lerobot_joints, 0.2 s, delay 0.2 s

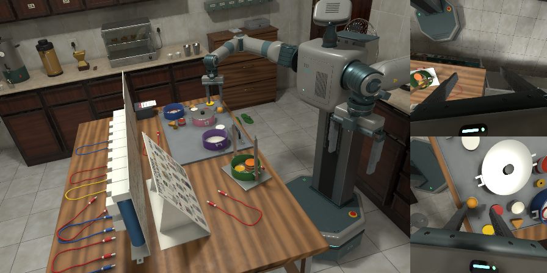R joints 105 93 -106 122 -91 89 -20, 395 -531 88, 0 1 -100, 76 -65 -1, 66. L joints -19 123 22 100 121 -85 20, 506 500 306, 0 0 -100, 0 100 0, 128. Torso joints 687. Base. Camera 1219 963 915, -37 -76 -53, -86 49 -11
{"right_j1.pos": 104.7, "right_j2.pos": 92.8, "right_j3.pos": -106.1, "right_j4.pos": 121.9, "right_j5.pos": -91.0, "right_j6.pos": 88.7, "right_j7.pos": -20.3, "right_grip.pos": 52, "left_j1.pos": -19.0, "left_j2.pos": 122.9, "left_j3.pos": 22.2, "left_j4.pos": 100.0, "left_j5.pos": 120.6, "left_j6.pos": -84.7, "left_j7.pos": 20.5, "left_grip.pos": 100, "t1.pos": 687.2, "forward.pos": 0.0, "left.pos": 0.0, "turn_left.pos": 0.0}

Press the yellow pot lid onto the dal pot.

{"right_j1.pos": 105.3, "right_j2.pos": 100.1, "right_j3.pos": -106.9, "right_j4.pos": 109.8, "right_j5.pos": -93.1, "right_j6.pos": 89.0, "right_j7.pos": -48.3, "right_grip.pos": 52, "left_j1.pos": -19.1, "left_j2.pos": 123.0, "left_j3.pos": 22.2, "left_j4.pos": 100.0, "left_j5.pos": 120.6, "left_j6.pos": -84.6, "left_j7.pos": 20.5, "left_grip.pos": 100, "t1.pos": 688.0, "forward.pos": 0.1, "left.pos": -0.2, "turn_left.pos": 0.0}
